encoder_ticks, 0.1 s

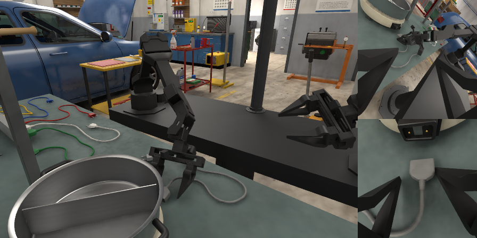R joints 58 44 76 131 -38 78, 464 -6 11, 64 16 -75, 23 -97 -1, 60. L joints 30 -25 153 -66 -36 -108, 286 215 189, 41 -86 -31, -77 -51 38, 66. Camera 818 285 419, -74 -53 -41, -58 81 -1
2704,2547,2917,3544,1619,2940,60,2385,1765,3790,1298,1635,821,66

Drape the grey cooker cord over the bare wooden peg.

2705,2534,2921,3564,1606,2919,60,2385,1765,3790,1298,1635,821,66
